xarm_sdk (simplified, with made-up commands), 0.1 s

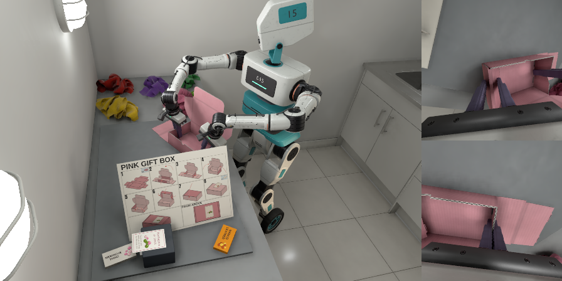R 529 -170 910, -21 -2 -98, 9 -100 0, 2. L 532 60 952, -5 -35 -93, 14 -93 34, 30. Base. Camera 1261 909 1932, -52 -58 -63, -78 63 6
right.set_servo_cartesian([529.1, -169.9, 909.8, -180.0, 12.3, 5.5])
right.set_gripper_position(15)
left.set_servo_cartesian([532.4, 60.4, 952.1, 159.8, 5.6, 6.2])
left.set_gripper_position(202)
base.move(0.0, 0.0, 0.0)

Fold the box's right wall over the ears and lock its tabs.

right.set_servo_cartesian([530.2, -171.0, 905.5, -180.0, 12.1, 5.4])
right.set_gripper_position(0)
left.set_servo_cartesian([529.2, 56.6, 932.7, 171.3, 6.8, 4.5])
left.set_gripper_position(50)
base.move(-0.1, 0.0, 0.0)
